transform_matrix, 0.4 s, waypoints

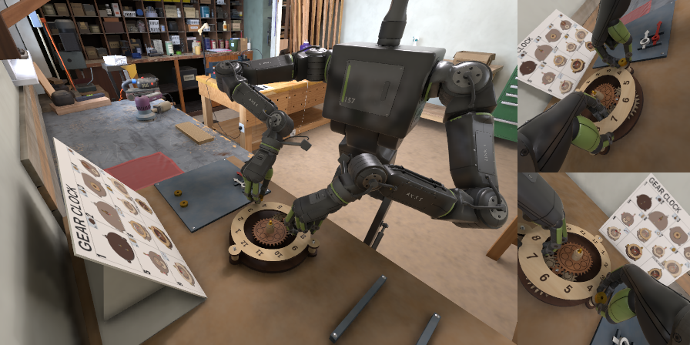R 454 -121 907, 0 0 -100, 100 2 0, 15, tips 11 31 124, 24 62 125, 5 62 125, -10 43 56, -22 41 51. L 467 47 895, 2 -1 -100, -63 78 -2, 26, tips 15 -27 124, 24 -67 125, 6 -68 125, -10 -43 56, -22 -42 51. Base. Camera 886 252 1362, -63 -55 -54, -67 75 2
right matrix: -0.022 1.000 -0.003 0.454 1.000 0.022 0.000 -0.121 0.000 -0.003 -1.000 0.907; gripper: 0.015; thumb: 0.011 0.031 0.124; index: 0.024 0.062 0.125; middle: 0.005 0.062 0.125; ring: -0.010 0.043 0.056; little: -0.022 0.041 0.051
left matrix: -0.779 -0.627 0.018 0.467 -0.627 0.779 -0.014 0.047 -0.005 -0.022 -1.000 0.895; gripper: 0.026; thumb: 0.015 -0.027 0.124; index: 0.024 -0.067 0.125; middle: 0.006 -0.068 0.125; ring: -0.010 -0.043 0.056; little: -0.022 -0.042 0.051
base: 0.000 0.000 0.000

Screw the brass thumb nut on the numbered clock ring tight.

right matrix: -0.018 1.000 -0.004 0.455 1.000 0.018 -0.001 -0.121 -0.001 -0.004 -1.000 0.907; gripper: 0.013; thumb: 0.011 0.030 0.124; index: 0.024 0.063 0.126; middle: 0.005 0.063 0.126; ring: -0.011 0.042 0.056; little: -0.021 0.041 0.051
left matrix: -0.779 -0.626 0.011 0.466 -0.627 0.779 -0.008 0.047 -0.003 -0.013 -1.000 0.895; gripper: 0.011; thumb: 0.017 -0.044 0.119; index: 0.023 -0.059 0.123; middle: 0.006 -0.060 0.122; little: -0.021 -0.041 0.051
base: 0.000 -0.001 0.000
